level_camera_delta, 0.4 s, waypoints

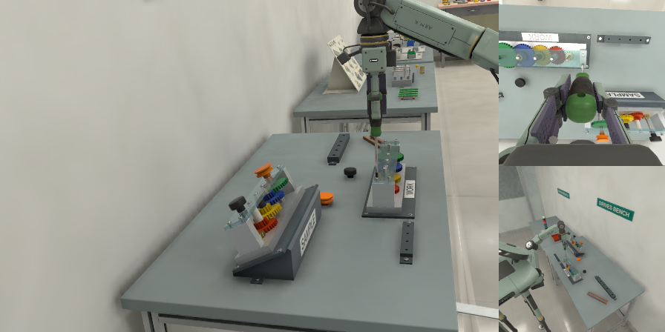R 270 298 1202, 0 100 -1, -28 -1 -96, 33. Base. Camera 568, -4 32 95, 99 11 0

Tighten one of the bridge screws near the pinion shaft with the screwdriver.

R500501496500574499468
